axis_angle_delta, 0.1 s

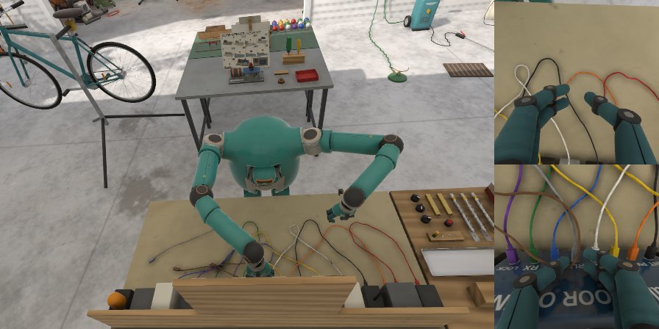R 612 -28 947, 6 6 -100, -6 100 6, 20, tips 0 -19 146, 12 18 146, -12 17 146. L 371 310 994, -22 -5 -98, -1 100 -5, 22, tips 0 20 146, 12 -18 147, -12 -19 146. Base. Camera 973 26 2038, -67 -8 -74, -2 100 -10

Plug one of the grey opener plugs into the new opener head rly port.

right position: -0.6 0.0 2.8; rotation: -0.39 0.89 0.24 0.1; gripper: 1.9; thumb: 0.0 0.1 -0.1; index: 0.0 0.1 0.0; middle: 0.0 0.0 0.0
left position: 0.0 0.0 0.0; gripper: 2.2; thumb: 0.0 0.0 0.0; index: 0.0 0.0 0.0; middle: 0.0 0.0 0.0
base: 0.0 0.0 0.0
